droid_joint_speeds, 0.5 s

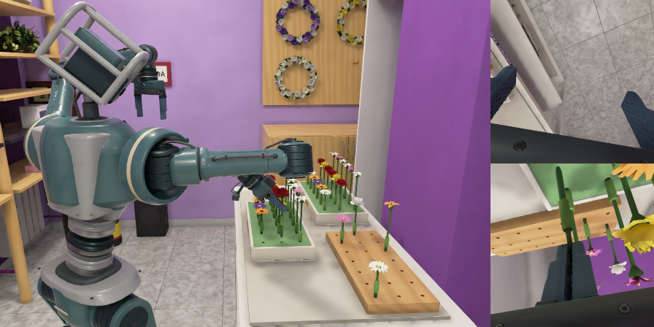R joints 94 53 -109 121 46 -101 124, 464 -325 187, 41 -58 -70, 81 59 0, 3. L joints 140 39 -104 100 131 -102 60, 374 164 465, 0 0 -100, 0 100 0, 110. Torso joints 493. Base. Camera -521 -838 639, 80 54 -26, 55 -83 0

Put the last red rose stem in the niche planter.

[-0.05, -0.01, -0.02, -0.03, -0.05, 0.03, 0.02, 1.00, 0.00, 0.00, 0.00, 0.00, 0.00, 0.00, 0.00, 0.00, 0.000, 0.000, 0.000, 0.000]
